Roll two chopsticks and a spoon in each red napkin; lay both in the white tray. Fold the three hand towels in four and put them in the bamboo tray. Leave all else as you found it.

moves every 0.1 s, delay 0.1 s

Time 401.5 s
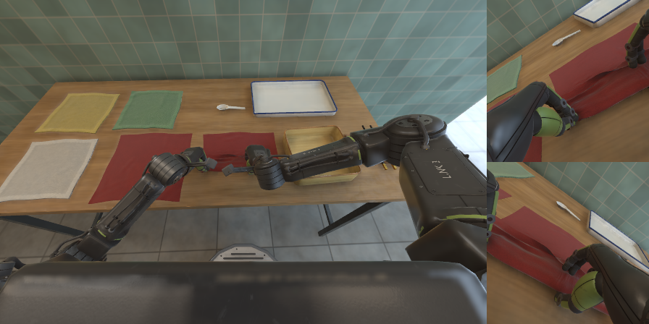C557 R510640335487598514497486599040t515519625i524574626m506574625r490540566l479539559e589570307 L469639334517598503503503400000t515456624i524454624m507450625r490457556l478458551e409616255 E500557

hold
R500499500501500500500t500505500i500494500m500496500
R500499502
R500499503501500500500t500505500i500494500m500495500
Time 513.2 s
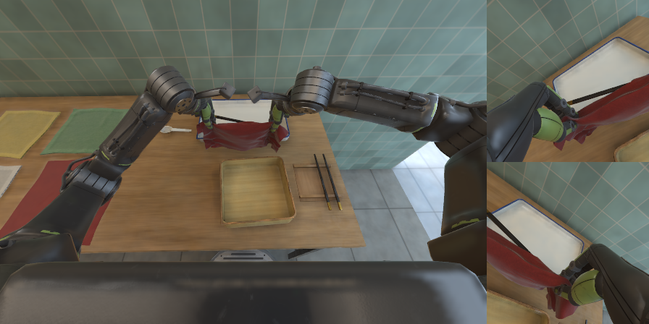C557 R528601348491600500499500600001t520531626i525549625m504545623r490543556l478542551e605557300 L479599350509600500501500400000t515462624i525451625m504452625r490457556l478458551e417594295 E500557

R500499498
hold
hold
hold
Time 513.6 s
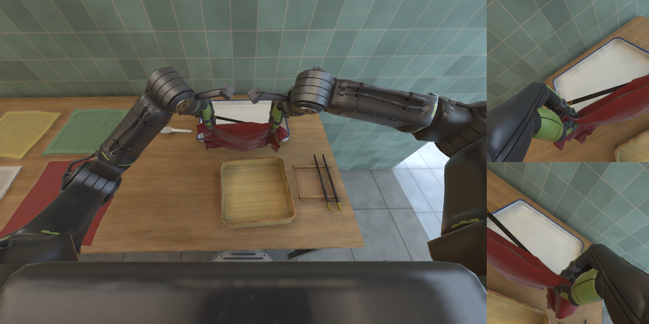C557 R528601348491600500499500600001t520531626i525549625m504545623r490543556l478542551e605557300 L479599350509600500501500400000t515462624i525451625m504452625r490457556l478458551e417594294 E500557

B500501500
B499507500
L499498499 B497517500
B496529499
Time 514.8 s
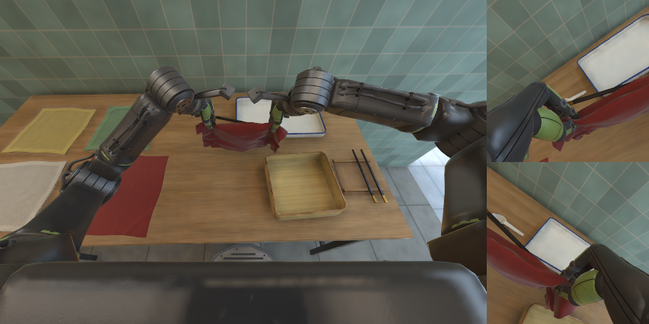C557 R528601348491600500499500600001t520531626i525549625m504545623r490543556l478542551e606557300 L479599350509600500501500400000t515462624i525451625m504452625r490457556l478458551e417594295 E500557

B494543500
B495535500
B496524500
B498512500
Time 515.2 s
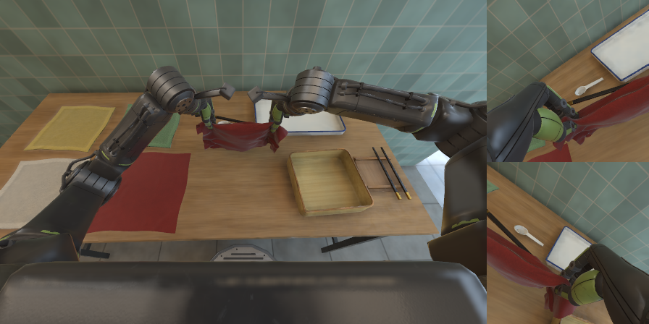C557 R529601348492600500499500600001t520531626i525549625m504545623r490543556l478542551e607557300 L479599350509600500501500400000t515462624i525451625m504452625r490457556l478458551e418593295 E500557

hold
hold
hold
hold
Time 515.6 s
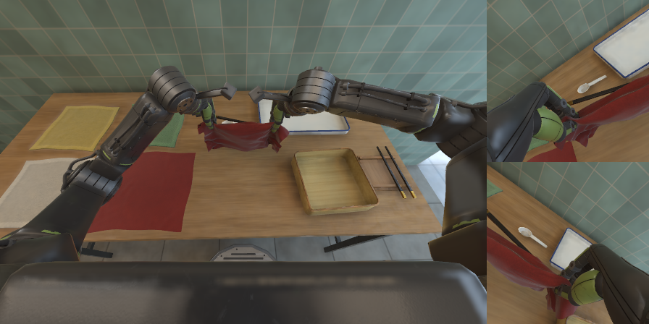C557 R529601348491600500499500600001t520531626i525549625m504545623r490543556l478542551e606557299 L479599350509600500501500400000t515462624i525451625m504452625r490457556l478458551e417593295 E500557

hold
hold
hold
hold
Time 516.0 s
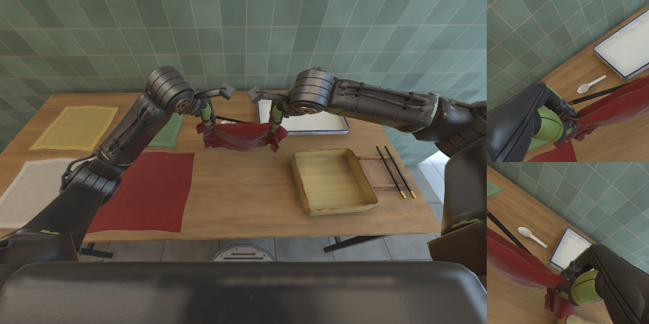C557 R528601348491600500499500600001t520531626i525549625m504545623r490543556l478542551e606557300 L479599350509600500501500400000t515462624i525451625m504452625r490457556l478458551e417594295 E500557

hold
hold
hold
hold
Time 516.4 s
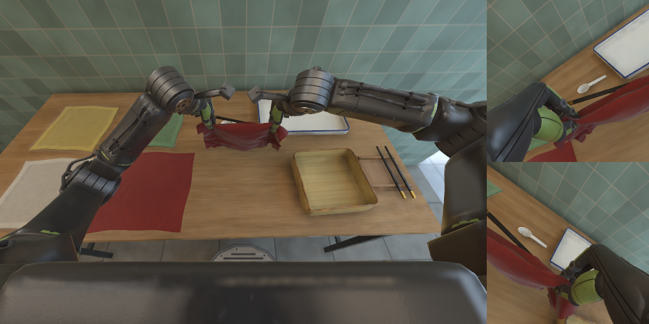C557 R528601348491600500499500600001t520531626i525549625m504545623r490543556l478542551e605557300 L478599350509600500501500400000t515462624i525451625m504452625r490457556l478458551e417594294 E500557

hold
hold
hold
hold
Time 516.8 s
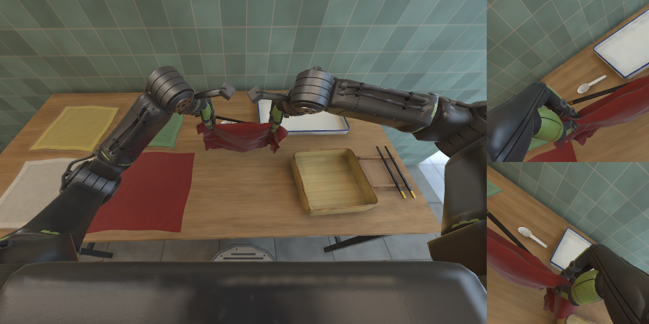C557 R528601348491600500499500600001t520531626i525549625m504545623r490543556l478542551e605557300 L479599350509600500501500400000t515462624i525451625m504452625r490457556l478458551e417594295 E500557

hold
hold
hold
hold
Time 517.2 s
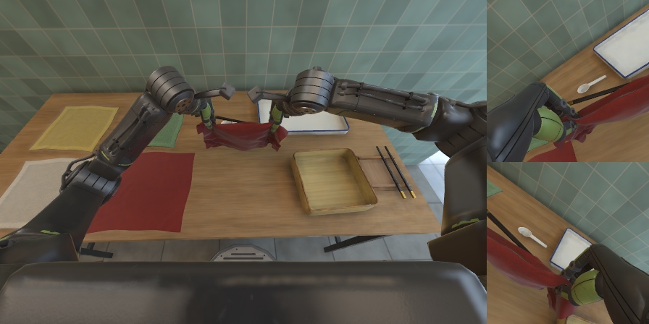C557 R528601348491600500499500600001t520531626i525549625m504545623r490543556l478542551e605557300 L479599350509600500501500400000t515462624i525451625m504452625r490457556l478458551e417594295 E500557

hold
hold
hold
hold
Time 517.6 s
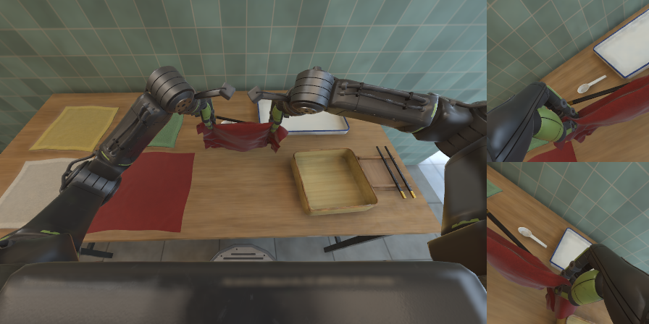C557 R528601348491600500499500600001t520531626i525549625m504545623r490543556l478542551e605557300 L479599350509600500501500400000t515462624i525451625m504452625r490457556l478458551e417594295 E500557

hold
hold
hold
hold
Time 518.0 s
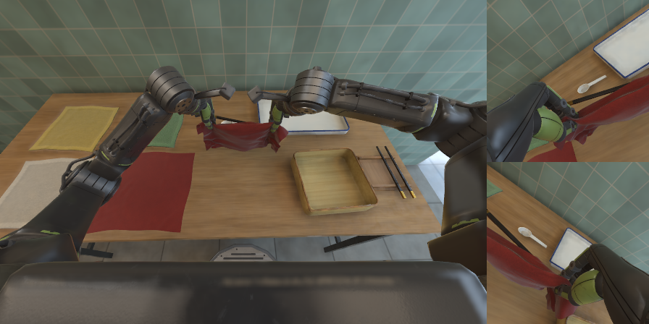C557 R528601348491600500499500600001t520531626i525549625m504545623r490543556l478542551e605557300 L479599350509600500501500400000t515462624i525451625m504452625r490457556l478458551e417594295 E500557

hold
hold
hold
hold
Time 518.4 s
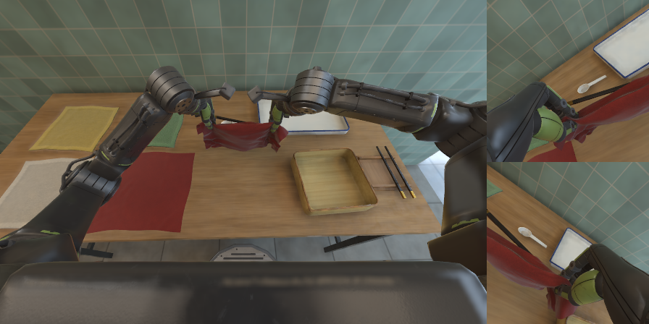C557 R528601348491600500499500600001t520531626i525549625m504545623r490543556l478542551e605557300 L479599350509600500501500400000t515462624i525451625m504452625r490457556l478458551e417594295 E500557

hold
hold
hold
hold
hold
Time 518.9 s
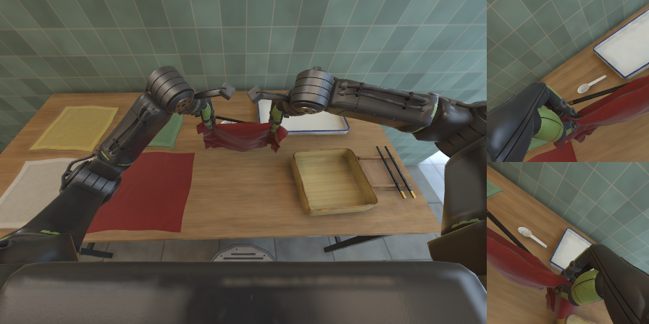C557 R528601348491600500499500600001t520531626i525549625m504545623r490543556l478542551e605557300 L479599350509600500501500400000t515462624i525451625m504452625r490457556l478458551e417594295 E500557

hold
hold
hold
hold
hold
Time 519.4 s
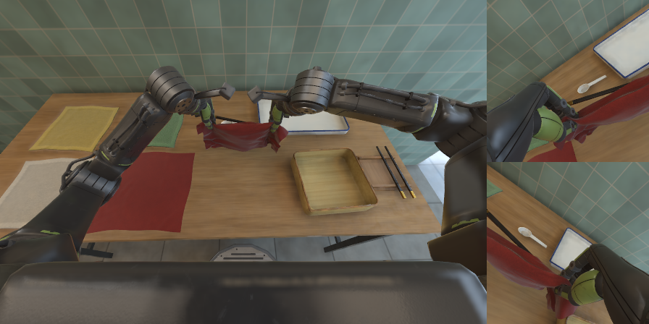C557 R528601348491600500499500600001t520531626i525549625m504545623r490543556l478542551e605557300 L479599350509600500501500400000t515462624i525451625m504452625r490457556l478458551e417594295 E500557

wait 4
R499500509501500500500 L499501509501500500500
R499502520 L499503520502500500500
R499504523502500500500 L499504524502500500500
R499506523503500500500 L499505523503500500500
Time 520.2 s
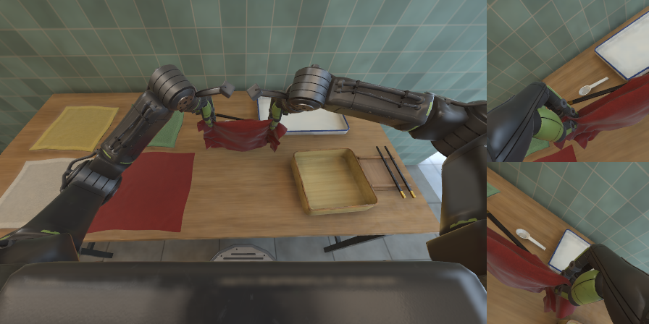C557 R528602352491600501499499600001t520531626i525549625m504545623r490543556l478542551e604558301 L478600354509600501501501400000t515462624i525451625m504452625r490457556l478458551e417593295 E500557

R499507520504500500500 L499507520504500500500
R499508518504500501500 L499509517505500500500
R500509515505500501500 L499510515505500500500
R500510513506500500500 L500511512506500500500
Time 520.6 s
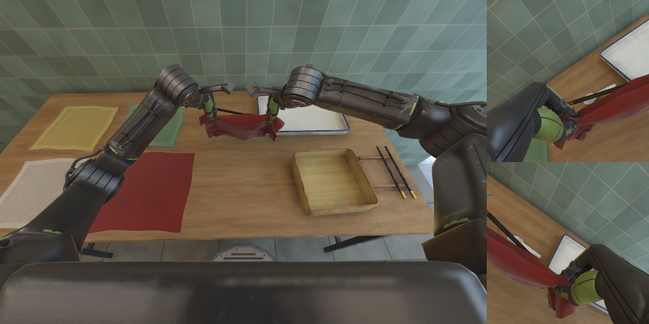C557 R528605362491599506499494600001t520531626i525549625m504545623r490543556l478542551e602560302 L478603364509599506501506400000t515462624i525451625m504452625r490457556l478458551e418593295 E500557

R500512510507500500500 L500512509507500500500
R499513506507500500500 L499514505507500500500
R500515501508500500500e501510497 L499516500507500500500
R500517497509500501500 L500518496508500500500
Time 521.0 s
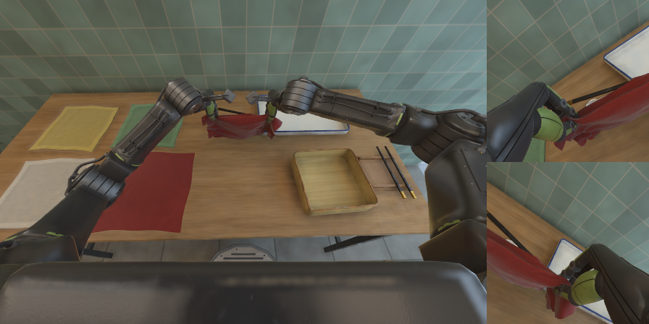C557 R528611367491599515499485599001t520531626i525549625m504545623r490543556l478542551e601565301 L478609369509598515501515401000t515462624i525451625m504452625r490457556l478458551e418597292 E500557

R500520493510500501500 L500519492510500501500
R500521490510500500500 L500520489511500501500
R500517487510500500500 L501517486510500500500e491513479
R501512484510500501500 L500512483509500500500
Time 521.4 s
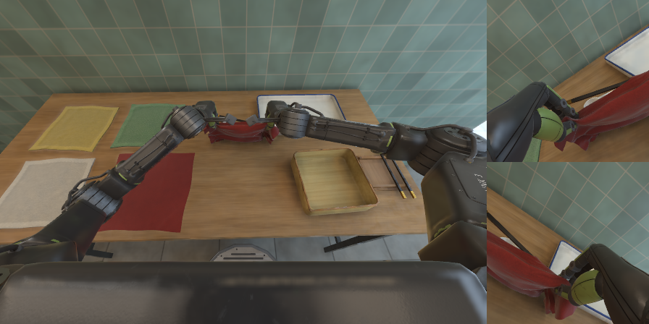C557 R528620365491595529499471596001t520531626i525549625m504545623r490543556l478542551e602572298 L478618367508595529501529404000t515462624i525451625m504452625r490457556l478458551e415603284 E500557

R500509480509500501500 L500509479509500500500
R500508476509500500500 L501508476509500500500
R501507474508500500500e505512489 L501507474508500500500
R500507474508500500500e505511490 L501506473507500500500
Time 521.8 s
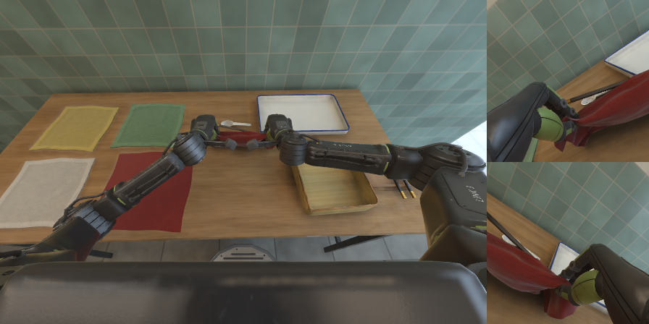C557 R528625356491590543499457590001t520531626i525549625m504545623r490543556l478542551e605580292 L478623358508590543501543410000t515462624i525451625m504452625r490457556l478458551e411610272 E500557

R500506475508500500500 L501506474507500500500
R500507475507500501500 L500506475507500500500
R500506477507500501500 L501505477507501500500e494505479
R501506479507500500500 L501506479507501500500e494503481
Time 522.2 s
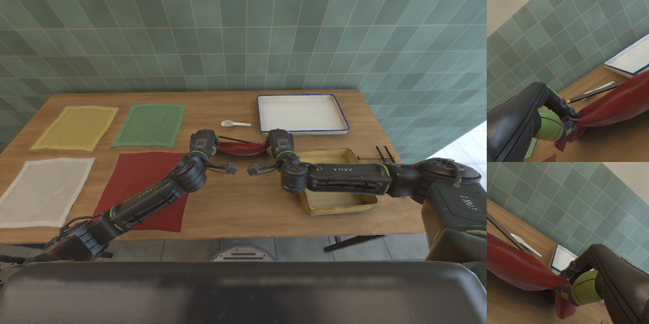C557 R528628346490584553499447585001t520531626i525549625m504545623r490543556l478542551e607586287 L478626348508584553501553415000t515462624i525451625m504452625r490457556l478458551e408613261 E500557

R500506480507500500500 L500506480507500500500e496504481
R500505482507500500500 L501506481506500500500
R500505482506500500500 L500505482506500500500
R500504484505500500500 L500504484505500500500
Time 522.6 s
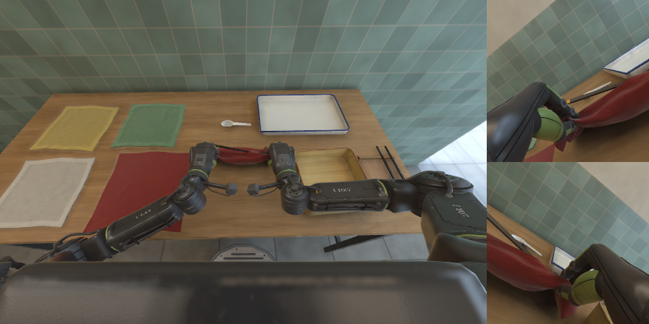C557 R528631338491578561499438579001t520531626i525549625m504545623r490543556l478542551e607591283 L479629340508579561501561421000t515462624i525451625m504452625r490457556l478458551e406614253 E500557

R500503490 L500502490503500500500
hold
L500500500
hold
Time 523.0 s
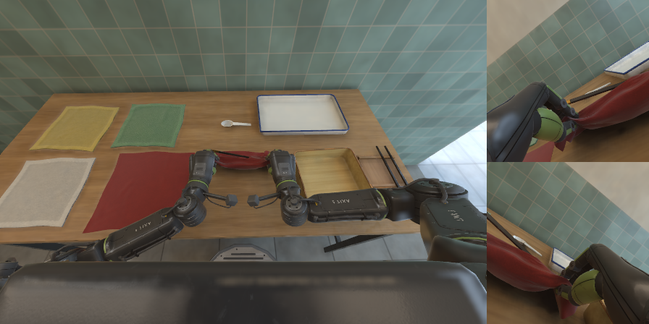C557 R528632335491576564499436577001t520531626i525549625m504545623r490543556l478542551e607593282 L478630337508576564501564424000t515462624i525451625m504452625r490457556l478458551e406615251 E500557

hold
hold
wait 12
L500499498
R500501496501500500500 L500501495501500501500
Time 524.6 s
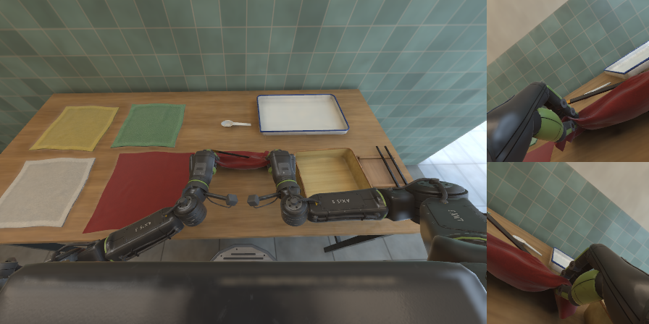C557 R528632335491577564499436577001t520531626i525549625m504545623r490543556l478542551e607593282 L479630337508576564501564423000t515462624i525451625m504452625r490457556l478458551e406615251 E500557

R499504492502500500500 L500504492
R499505490503499501500 L499505490502500500500
R499505489e499503498 L499505489502500500500
R500505488502500500500 L500505488502500500500
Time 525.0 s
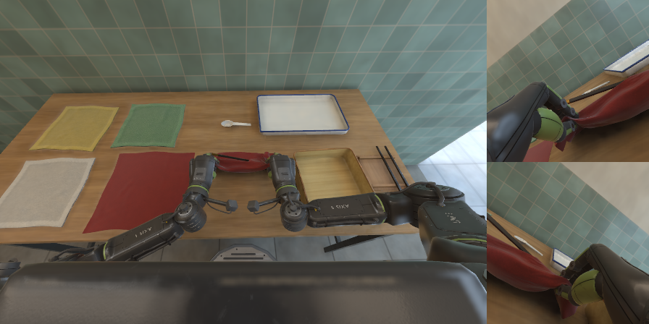C557 R528634332490575566499434575001t520531626i525549625m504545623r490543556l478542551e607595281 L478632334508575566501566425000t515462624i525451625m504452625r490457556l478458551e406615248 E500557

R500503488503500500500 L501504487502500500500
R501503487503500500500 L501503487502500500500
R501502486502500500500 L500503486502500500500
R500502486501500500500 L500502486502500500500e497497493
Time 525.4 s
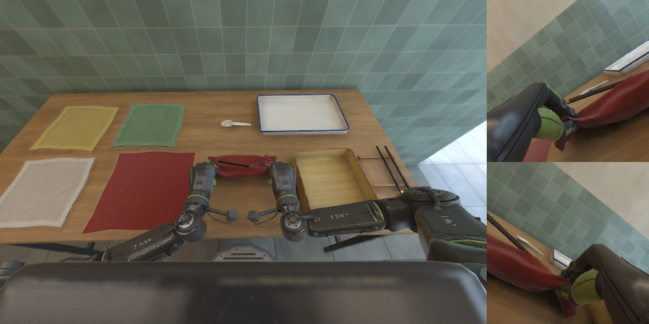C557 R528636327490572568499431573001t520531626i525549625m504545623r490543556l478542551e606597279 L478634329508573568501568427000t515462624i525451625m504452625r490457556l478458551e405616243 E500557

R500503487501500500500 L501502486
R500504488 L500503488
R500504489 L500504489
R500504489 L500504490
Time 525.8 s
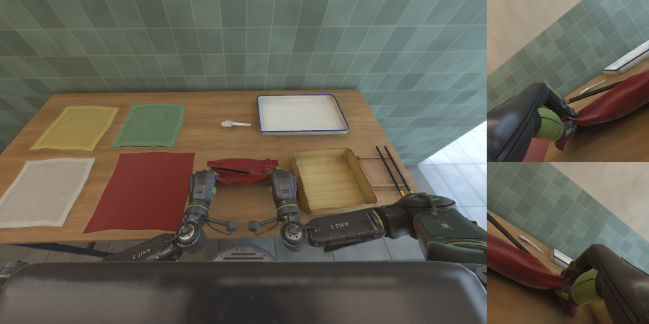C557 R528638322490572569499430572001t520531626i525549625m504545623r490543556l478542551e606599276 L478636324507572569501569428000t515462624i525451625m504452625r490457556l478458551e404615240 E500557

R500504491 L500504492
R500502495 L500503495
hold
hold
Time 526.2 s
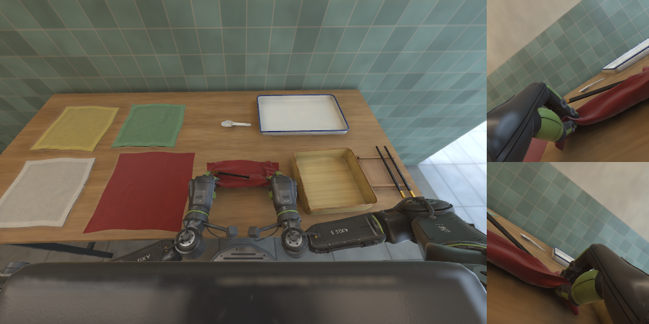C557 R528639319490572569499430572001t520531626i525549625m504545623r490543556l478542551e606601275 L478638321507572569501569428000t515462624i525451625m504452625r490457556l478458551e404615238 E500557

hold
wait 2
R500500500 L500499500
hold
hold
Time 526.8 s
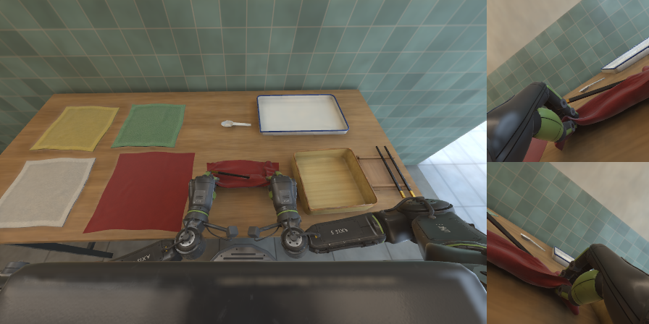C557 R528639319490572569499430572001t520531626i525549625m504545623r490543556l478542551e606601275 L478638321508572569501569428000t515462624i525451625m504452625r490457556l478458551e404615238 E500557

R500499500
L500500500
hold
L500499500
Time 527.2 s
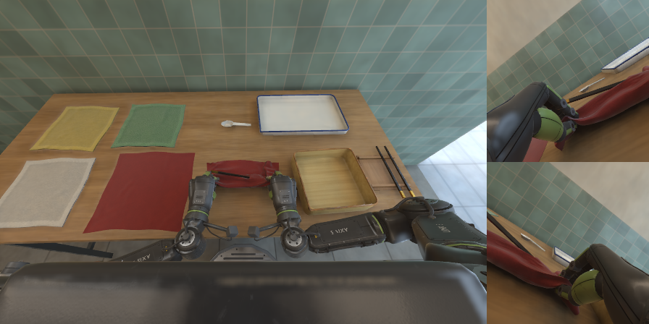C557 R528639319490572569499430572001t520531626i525549625m504545623r490543556l478542551e606601275 L478638321508572569501569428000t515462624i525451625m504452625r490457556l478458551e404615238 E500557

Lt502479492m501509495
L500499498t501488495i497503498m501502497r500501502l501500501
L500499497t500503499i499489501m501488500r500501504l501501503
L500500495t499512500i499481500m499480500r500501505l501502507
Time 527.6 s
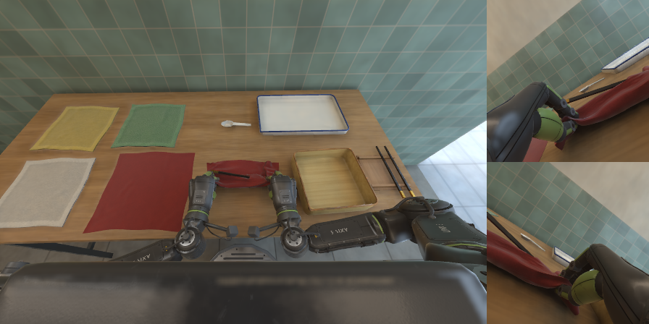C557 R528639320490572569499430572001t520531626i525549625m504545623r490543556l478542551e606601275 L478638321508572569501569428000t516463624i525450626m507450624r490458557l478459551e404615237 E500557

L500499494t499515501i500481500m500480501r500501504l500502505
L499498494t500511501i499488499m500489501
L498498494t500504500m500495500r500500502l500500502
L498496493499501500500m500498500r500500502
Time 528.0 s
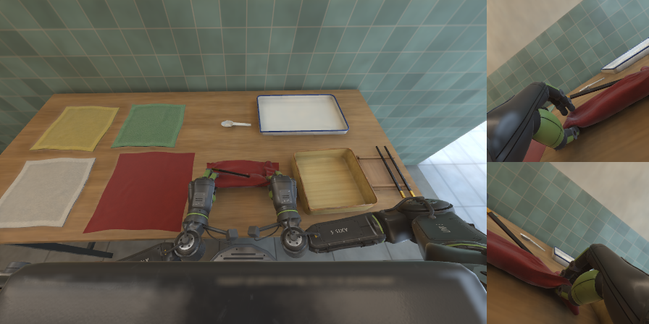C557 R528639320490572569499430572001t520531626i525549625m504545623r490543556l478542551e606601275 L478637319507572569501569428030t515476625i524431625m506430625r490459562l478461557e403614236 E500557

L498494494497501500500m500500501r500500502l501500502
L499496496i501501500m500501500r500500502
hold
Lr500501501
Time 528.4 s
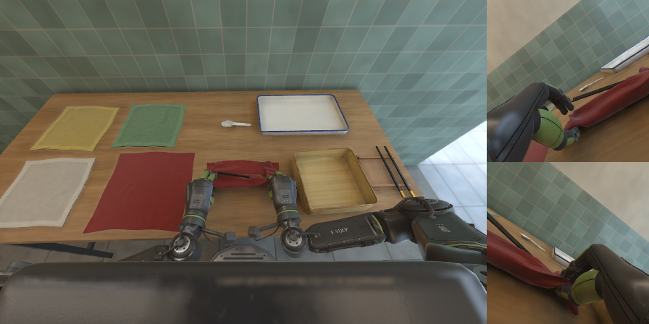C557 R528639320490572569499430572001t520531626i525549625m504545623r490543556l478542551e606601275 L478636317508574567500567426031t515476624i523430625m506430626r490459565l479461559e402614235 E500557

Lr500501501
hold
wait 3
L500495500
L500491501499501500500
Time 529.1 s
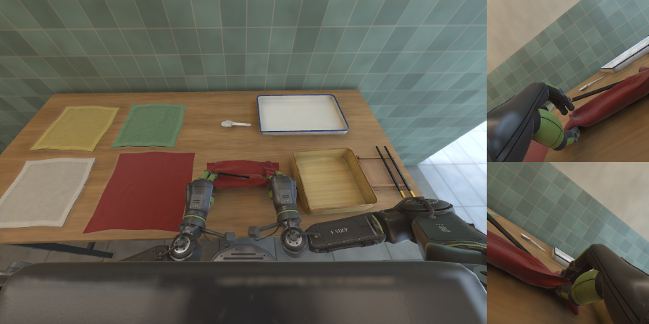C557 R528639320490572569499430572002t520531626i525549625m503545623r490543556l478542551e606601275 L478636317508574567500567426030t515476624i524431625m506430625r490460566l479461559e402614235 E500557

L500489501498502500500
L501488501498502500500
L501488501498502501500
L501488501498502501500
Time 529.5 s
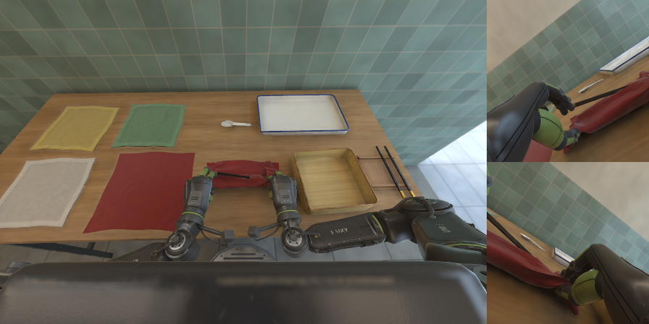C557 R528639320490572569499430572002t520531626i525549625m503545623r490543556l478542551e606601275 L478631317510576565498565424030t515476624i524431625m506430625r490460566l479461559e401613237 E500557

L501489503498502501500
L502489505497502501500
L502491506497502501500
L502492506498502501500
